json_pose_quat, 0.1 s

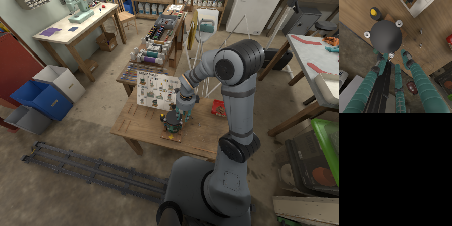R 414 206 247, 0 -1 -100, 100 -7 0, 44. Base. Head 15 57. Camera 7 186 915, 52 14 -84, 25 -97 0
{"arm": {"position": [0.414, 0.206, 0.247], "rotation": [0.001, 0.733, 0.680, -0.003], "gripper": 0.044}, "base": [0.000, 0.000, 0.000], "head": [0.254, 1.000]}

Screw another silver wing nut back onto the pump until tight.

{"arm": {"position": [0.442, 0.199, 0.249], "rotation": [-0.003, 0.575, 0.818, -0.003]}}
